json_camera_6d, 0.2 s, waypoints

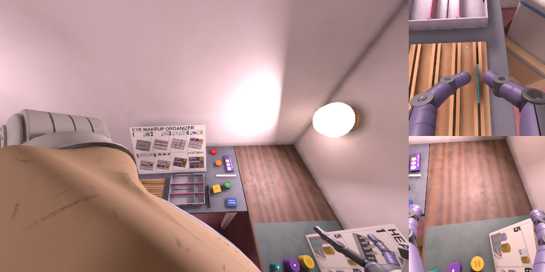R 417 291 400, 10 -14 99, 99 10 -8, 126, tips 0 -74 146, 0 74 147. L -320 315 688, 67 48 57, 3 75 -67, 13, tips 0 15 146, 0 -15 147. Base. Head 42 48. Camera 793, 0 -67 -74
{"right": {"position": [0.417, 0.291, 0.400], "rotation": [0.082, -0.986, -0.144, 0.992, 0.095, -0.084], "gripper": 0.126, "thumb": [0.000, -0.074, 0.146], "index": [0.000, 0.074, 0.147]}, "left": {"position": [-0.320, 0.315, 0.688], "rotation": [0.742, -0.466, -0.482, 0.035, 0.745, -0.666], "gripper": 0.013, "thumb": [0.000, 0.015, 0.146], "index": [0.000, -0.015, 0.147]}, "base": [0.000, 0.000, 0.000], "head": [0.739, 0.838]}

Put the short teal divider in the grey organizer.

{"right": {"position": [0.417, 0.291, 0.400], "rotation": [0.082, -0.986, -0.144, 0.992, 0.095, -0.084], "gripper": 0.126, "thumb": [0.000, -0.074, 0.146], "index": [0.000, 0.074, 0.147]}, "left": {"position": [-0.318, 0.316, 0.687], "rotation": [0.742, -0.466, -0.482, 0.035, 0.745, -0.666], "gripper": 0.013, "thumb": [0.000, 0.015, 0.146], "index": [0.000, -0.015, 0.147]}, "base": [0.000, 0.000, 0.000], "head": [0.738, 0.838]}
